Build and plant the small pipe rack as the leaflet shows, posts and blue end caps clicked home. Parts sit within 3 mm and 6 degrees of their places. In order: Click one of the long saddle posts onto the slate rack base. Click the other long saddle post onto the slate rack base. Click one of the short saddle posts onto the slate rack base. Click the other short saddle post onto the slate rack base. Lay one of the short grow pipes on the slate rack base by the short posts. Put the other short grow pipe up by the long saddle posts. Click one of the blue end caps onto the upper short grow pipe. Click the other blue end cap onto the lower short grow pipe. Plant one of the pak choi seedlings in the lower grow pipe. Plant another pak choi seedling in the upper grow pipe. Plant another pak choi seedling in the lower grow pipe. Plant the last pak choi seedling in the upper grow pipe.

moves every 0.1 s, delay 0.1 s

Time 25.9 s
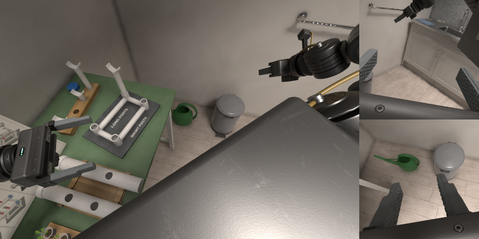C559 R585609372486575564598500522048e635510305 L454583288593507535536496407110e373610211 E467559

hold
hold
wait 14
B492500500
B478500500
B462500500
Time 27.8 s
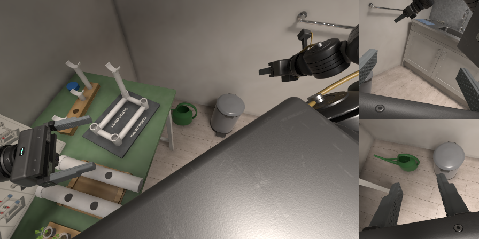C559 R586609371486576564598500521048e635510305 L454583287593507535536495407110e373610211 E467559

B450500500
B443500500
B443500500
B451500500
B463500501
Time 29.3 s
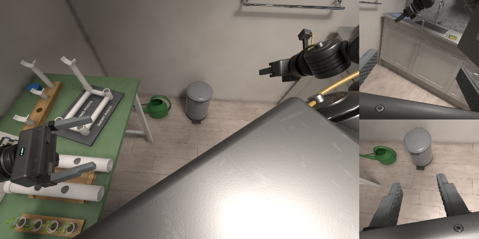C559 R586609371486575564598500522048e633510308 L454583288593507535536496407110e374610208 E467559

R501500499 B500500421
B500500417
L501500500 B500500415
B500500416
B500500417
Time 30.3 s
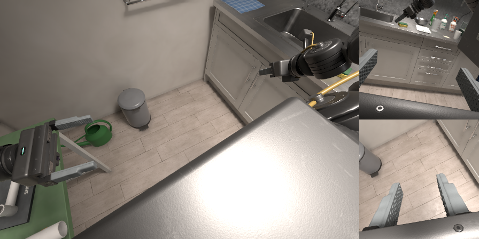C559 R586609371486575564598500522048e633510307 L454583288593507535536496407110e373610208 E467559

R499499500 B500500455
B500500465
R499500500 B500500476
R498500500 B500500486
R498500501 L499500499 B501500497
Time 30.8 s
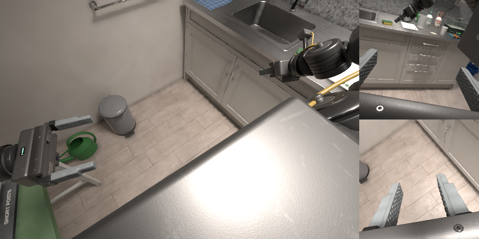C559 R586609371485575564598500522048e634510305 L454583288593507535536496407110e373610211 E467559

B503500507
B506500516
L498500501 B510500525
R498500501 L498500501 B513500533
B517500540
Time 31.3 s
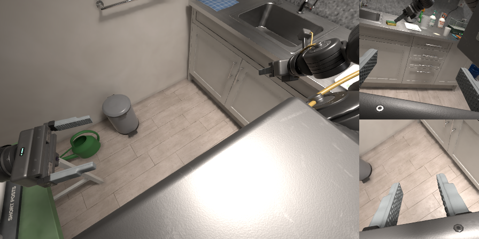C559 R585609372485575564598500522048e636510303 L454583288593507535536496407110e373610213 E467559

R498500501 B520501547
B523501555
B525501562
R498500500 B528502566
B530502572
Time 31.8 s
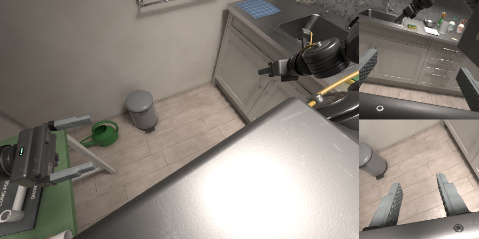C559 R585609372486575564598500522048e637510301 L454583288593507535536496407110e373610213 E467559

B532502577
L498501500 B533502579
R499499500 B535503583
B537503587
B537503588
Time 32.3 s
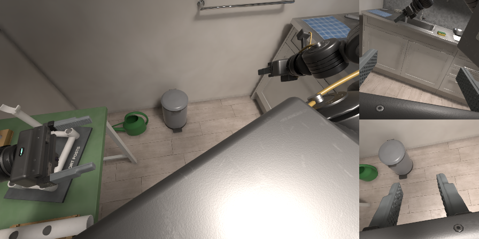C559 R584609372485575564598500522048e638510300 L454583288593507535536496407110e373610214 E467559

B537503587
B537503588
R500499499 L500499498 B537503587
B536503585
B535503583
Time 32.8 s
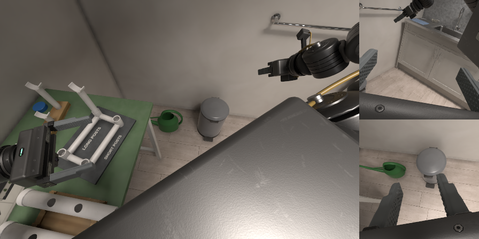C559 R585609372486575564598500522048e638510300 L454583287593507535536495407110e374610213 E467559

B534503581
B532503576
B530503571
B528502564
R501499498 B525502558
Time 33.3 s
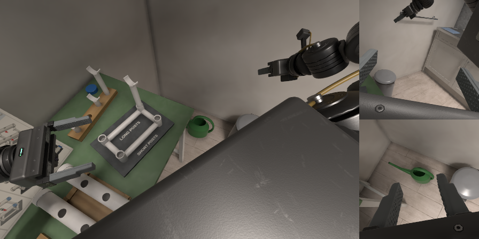C559 R585609372486575564598500522048e637510301 L454583287593507535536495407110e374610213 E467559

B523502553
B519502547
B517502540
R501500499 B513501531
B510501523
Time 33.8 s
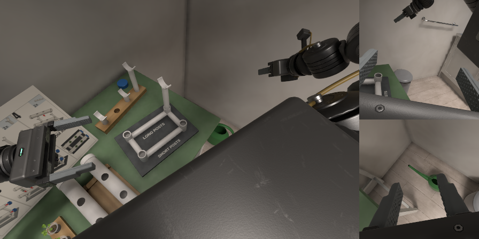C559 R585609372486575564598500521048e636510303 L454583287593507535536495407110e374610212 E467559

B507501516
R503499498 L503499500
hold
L501500500
R500500499
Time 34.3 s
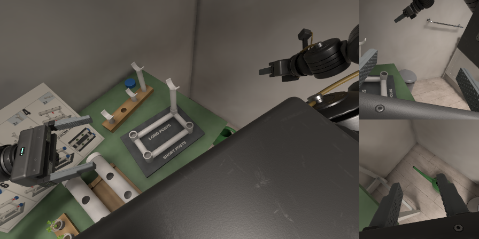C559 R585609371486575564598500521048e635510305 L454583288593507535536495407110e373610211 E467559

hold
hold
hold
hold
hold
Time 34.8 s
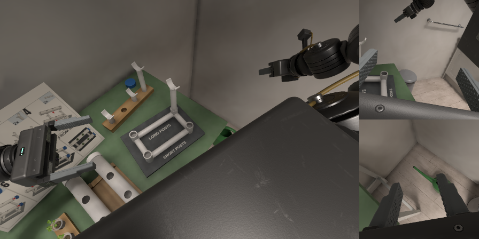C559 R585609371486575564598500522048e635510305 L454583288593507535536495407110e373610211 E467559

L500504509499498501460 B500500500
L500510521498495503460
L500516537496492505460
L501520547495489507460
L501523554494488508460
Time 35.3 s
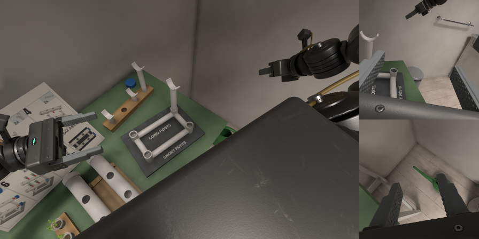C559 R585609372486575564598500522048e635510305 L454588298590512542543494410084e374611216 E467559

L501525555493487508471
L500525556493486508500
L499526556493486508500
L499525556494486508500
L499526556494486509500
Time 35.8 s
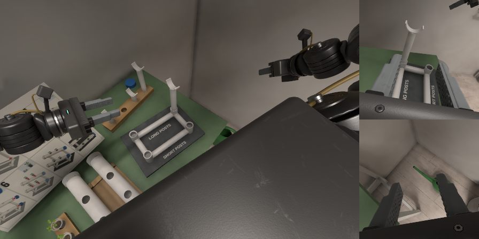C559 R585609371486575564598500521048e635510305 L454600325577529557562491422048e380610235 E467559

L500525557493486509500
L499525556493486508500
L499525555494486508500
L498526555494486508500
L498525555494486508500
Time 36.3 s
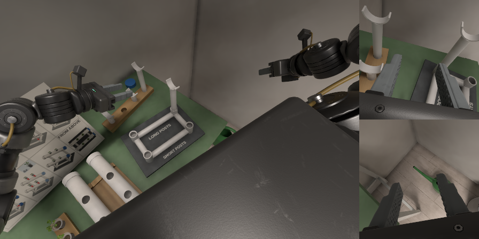C559 R585609371486575564598500521048e635510305 L454613353557545568579493439048e390608253 E467559

L498524554493486508500
L499523553493487508500e532485537
L499522550494488508500
L499518540496490507500
L498512527497492505500
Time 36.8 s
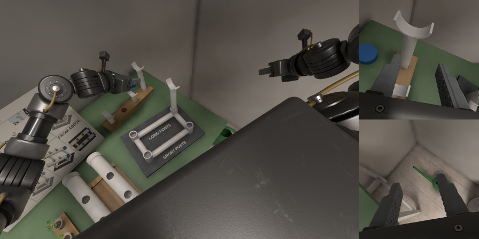C559 R585609371486575564598500521048e635510305 L453625378536559572590498457048e404601271 E467559

L498506514
hold
hold
hold
hold
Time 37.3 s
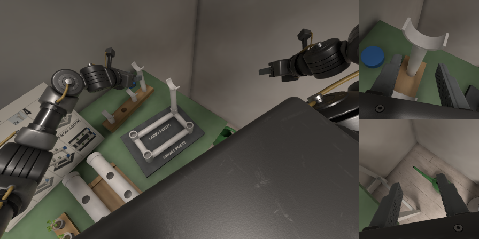C559 R585609371486575564598500522048e635510305 L453627384530562573592500461048e409597276 E467559

L502506507
L504512514500501500500
L507517521500502500500
L509519522
L509517519
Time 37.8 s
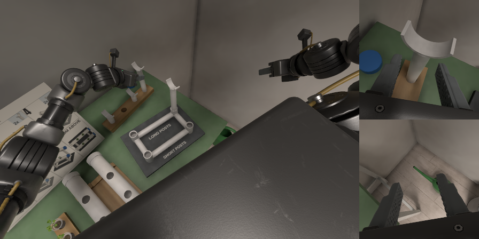C559 R585609371486575564598500522048e635510305 L455632390532562572592500460048e413595279 E467559

L506512513
L502505507
hold
hold
hold
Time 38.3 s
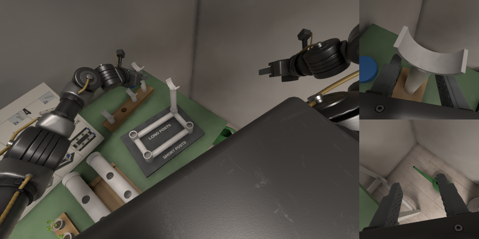C559 R585609371486575564598500522048e635510305 L457636394532562572592500460048e420592283 E467559

hold
L500500500500500500460
L500500500500500500460
L500500500500500500460
L500500499500500500460
L500500499500500500469
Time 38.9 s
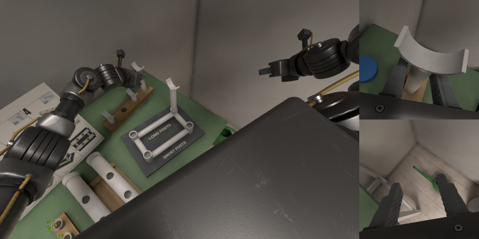C559 R585609371486575564598500522048e635510305 L457636394531562572592500460025e420592283 E467559

hold
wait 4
L500490500
L500479500
L500468500
L500465498
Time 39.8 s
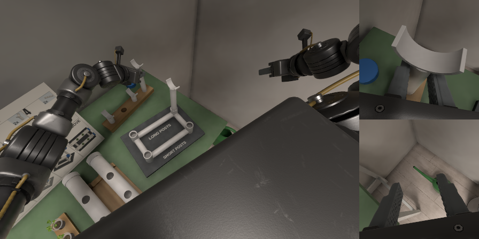C559 R585609371486575564598500522048e635510305 L457631394531562572592500460024e419591283 E467559

L499462491500501500500e488493499
L499464482500502500500
L499469469500504500500
L499475458500506500500
L499483448500507500500
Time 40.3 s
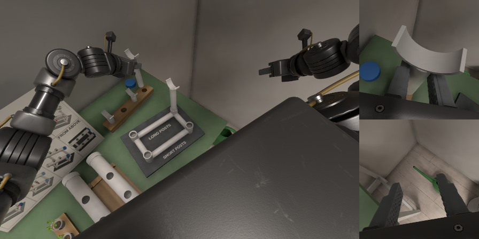C559 R585609371486575564598500522048e635510305 L457614386533562571590501457024e411589282 E467559

L499489442499508500500
L499492440499508499500
L499493440499508499500
L499493440500508500500e463499474
L500495439500508500500e458489473
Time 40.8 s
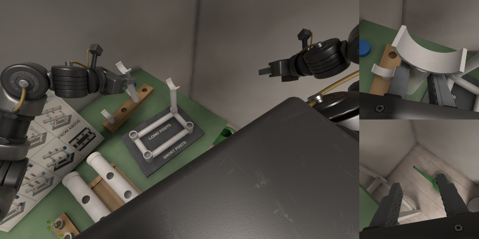C559 R585609371486575564598500522048e635510305 L457609358542561567584500447024e398596270 E467559

L500498439499508500500e457485471
L500504442499508499500e467494470
L500515451499508500500
L500527462499506500500
L500530477
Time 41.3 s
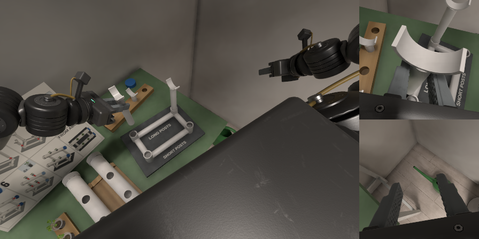C559 R585609372486575564598500522048e635510305 L456611331549562561577501437024e381594256 E467559

L500526489
L501516497500501499500
hold
hold
hold
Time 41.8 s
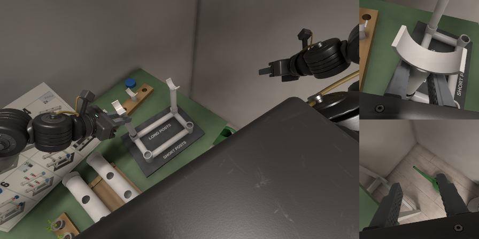C559 R585609371486575564598500522048e635510305 L457620327551562560576500435024e380602247 E467559

L499504499500501501500
L498508498499502501500
L499512498
L499513499
L500513499
L500510499500500500500
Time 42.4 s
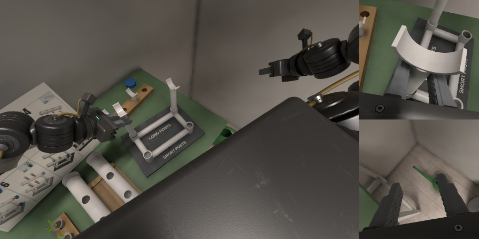C559 R585609371486575564598500522048e635510305 L456624326552562558575500434024e381604245 E467559

hold
L500502500
hold
hold
L500505500
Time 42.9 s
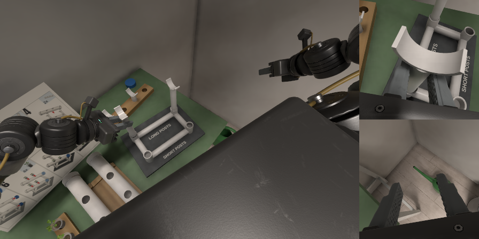C559 R585609371486575564598500522048e635510305 L456626326552562558575500434024e381606244 E467559

L500510500
L500513499
L500518499
L500518500
hold
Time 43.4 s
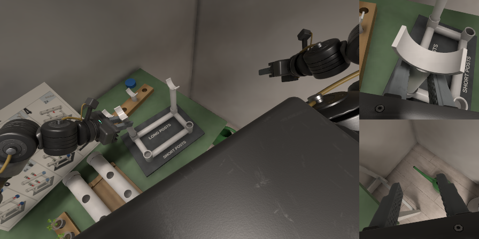C558 R585609372486575564598500522048e634510306 L456627327552561560575501434024e381607244 E467559

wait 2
L500513500
L500507500
L500502500
L500498499
L500496499
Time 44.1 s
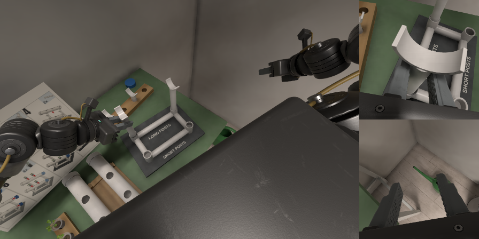C559 R585609371486575564598500521048e634510305 L456627326552562559575500434024e381607243 E467559

hold
hold
hold
L500496499499500500525
hold
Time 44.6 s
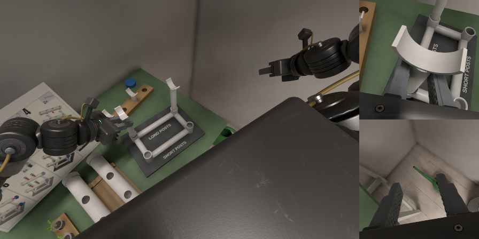C559 R585608371486575564598500522048e635509305 L456627326552562559575500434024e382606243 E467559

hold
L499502498
hold
hold
hold
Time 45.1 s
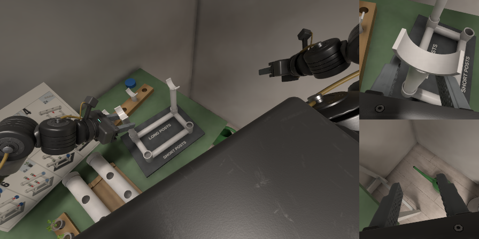C559 R585609371486575564598500522048e635510305 L456626326552562559575500434049e381606244 E467559

hold
L495493494
L489486487
L481478479
L477475475
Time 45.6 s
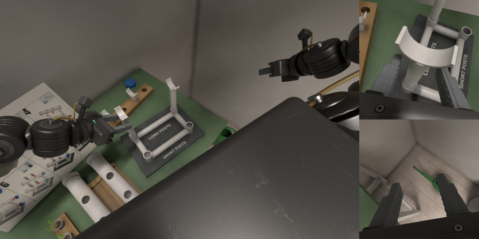C559 R585609371486575564598500522048e635510305 L453623323552562558575500434049e379604243 E467559

L479476477
L485482482
L492490491
hold
L500500500
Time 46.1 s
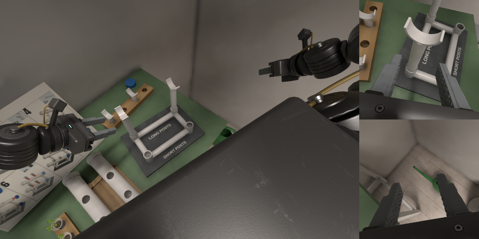C559 R585609372486575564598500522048e635510305 L446614314552562559575500434049e370596236 E467559

hold
hold
hold
R499501501500499500500
R497504504500498500500e504508501
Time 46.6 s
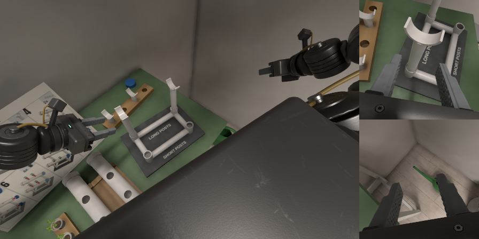C559 R585609372486575564598500522048e635510305 L446614314552562558575500434049e370596236 E467559

R495506507499497501500e507515501
R493509510499495501500e509521502
R490511512499493502500e509526504
R486512515499492502500e509531507
R481512518498490502500e507535511
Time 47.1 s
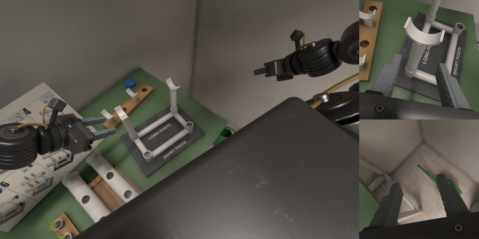C559 R582613376479576562595502530048e638518306 L446614314552562558575500434049e370595236 E467559

R476512521498488501500e506538514
R471511523499487502500e501541520
R466507525499486502500e496540525
R460503526499484502500e491539530
R456498527499483501500e486536534
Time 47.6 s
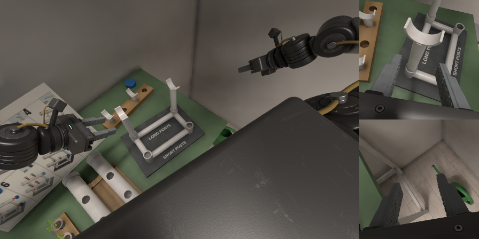C559 R568618387464576553587506549048e639536314 L446614314552562558575500434049e370596236 E467559

R453492527499482501500e481530537
R451485526500481501500
R450478523500481500500
R451472520501482499500e470510539 Le500499500
R453466518502482499500e469502537
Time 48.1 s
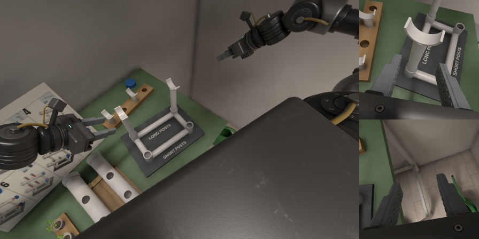C559 R544611399448576539567508574048e629550332 L446614314552562558575500434049e370596236 E467559

R455461516502482499500e468492535
R458459511502484498500e468488532
R464459507502486498500e469485526
R470460504502487498500e472484522
R475463502502489498500e476482517
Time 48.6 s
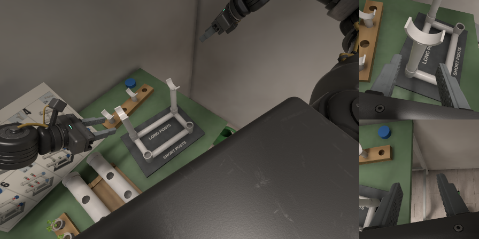C559 R524593405441577526544504590048e614547348 L446614314552562558575500434049e370595236 E467559

R480468500502491498500e480483513
R485474499502493498500e485486509
R489479500501495499500e488490507
R493488499e492493504
R497495500500499500500
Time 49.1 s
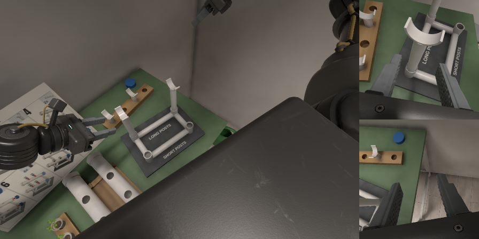C559 R516579405440578520532500595048e604540354 L446614314552562558575500434049e370596236 E467559

hold
hold
hold
R492505494500497500530
R482511489500493501500
R469520482500487502500
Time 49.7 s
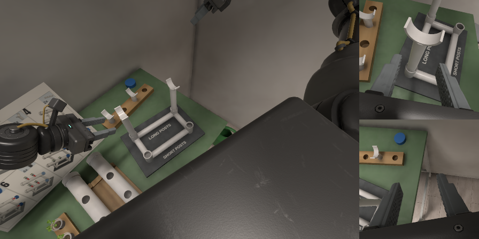C559 R514579405440578519530500595051e603539355 L446614314552562558575500434049e369595236 E467559

R462526477499484502500
R456531473499482502500
R454531472499481502500
R454531472499481502500
R454530472499480502500e466511515
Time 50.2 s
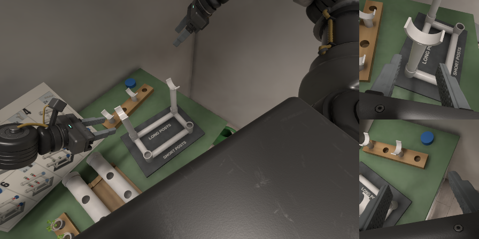C559 R496591393435576501504502600078e593545360 L446614314552562558575500434049e370595236 E467559

R455531472499480503500e464513514
R455531472499481503500e461514512
R455531471499481503500
R456532472500481502500
R456531473500481502500
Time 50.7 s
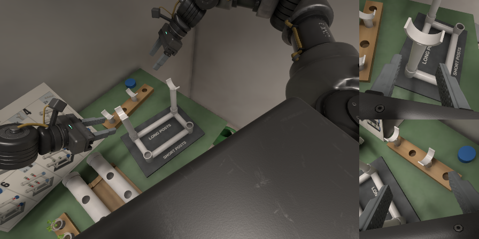C559 R473607379436573478470503596078e574551366 L446614314552562558575500434049e370596236 E467559

R456530473500481503500
R456530472499481502500
R456530472499481502500
R456531472499481502500
R457532472500481503500
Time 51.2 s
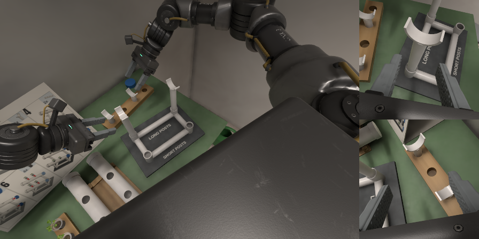C559 R451622365444571457441502580078e546558368 L446614314552562558575500434049e370595236 E467559

R457530473500481503500
R461528476500483502500
R468522481500486501500
R478516486500490501500
R489508493
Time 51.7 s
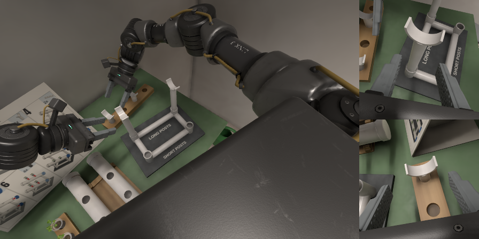C559 R432637353457568440419500559078e513563358 L446614314552562558575500434049e370595236 E467559

R497503498
hold
hold
hold
R496507494
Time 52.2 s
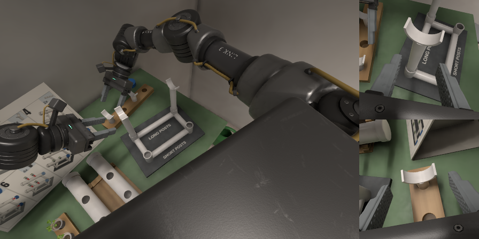C559 R429639351459568439417500555078e506565354 L446614314552562558575500434049e369595236 E467559

R493513488
R490520482
R489520482500501500500
R489518484
R492512489
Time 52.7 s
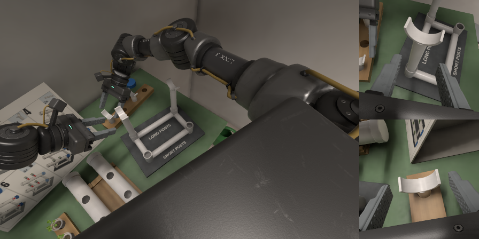C559 R425645345459568439417500555078e504570351 L446614314552562558575500434049e370595236 E467559

R496507494
hold
hold
R501500500500500500460
R500500500500500500460
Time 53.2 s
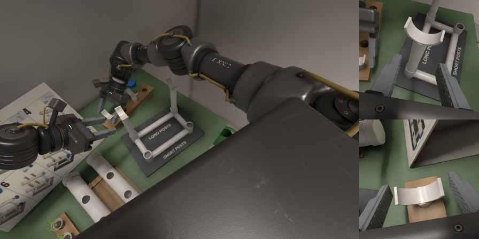C559 R423649342459568439417500556078e502572350 L446614314552562558575500434049e370595236 E467559

R500500500500500500460
R500500500500500500460
R501500500500500500460
R501500500500500500490
R500500500500500500490
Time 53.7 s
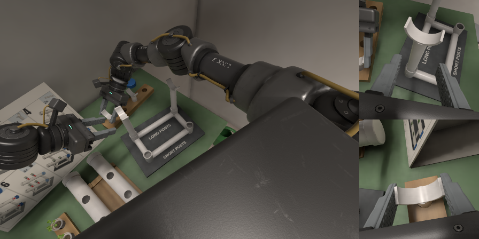C559 R423649342459568439417500556057e503572350 L446614314552562558575500434049e370596236 E467559

R500500500500500500490
hold
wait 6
R500490500
R500480500
R500471500
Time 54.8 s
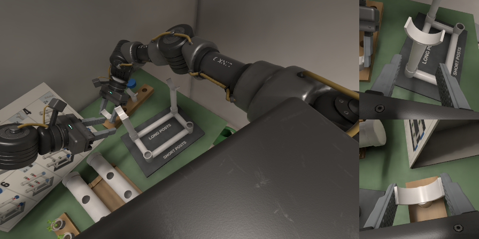C559 R423647342459568439417500556057e503572350 L446614314552562558575500434049e370596236 E467559

R504469500
R515471501500501500500
R528475503500503500500
R542481505500504500500
R551486504499505500500
